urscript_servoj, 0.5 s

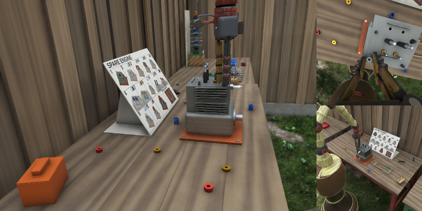R joints 1 6 35 107 0 33 163, 491 -6 205, -1 0 -100, 28 -96 0, 21. Torso joints 271. Base. Camera 446 755 381, 32 -89 -33, -95 -31 -7
servoj([0.0139, 0.0986, 0.6073, 1.8614, -0.0051, 0.5773, 2.8501])
rq_move(214)
set_torso([0.271])
set_base([0.000, 0.000, 0.0000])

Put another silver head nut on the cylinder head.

servoj([0.0211, 0.0643, 0.5871, 1.8736, 0.0027, 0.6140, 2.8142])
rq_move(196)
set_base([0.000, 0.000, 0.0003])
